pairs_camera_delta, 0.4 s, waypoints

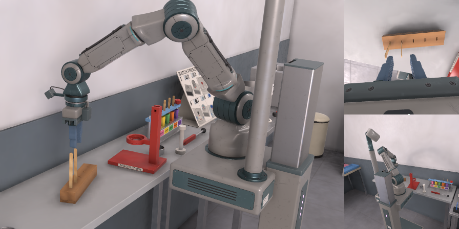R -303 84 1410, -7 95 30, 15 -29 95, 34. Base. Camera 701, 7 -95 -30

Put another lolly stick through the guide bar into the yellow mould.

position x=-3 y=+36 z=+11 grip=-18 | base forward=+0 left=+0 turn_left=+0.0
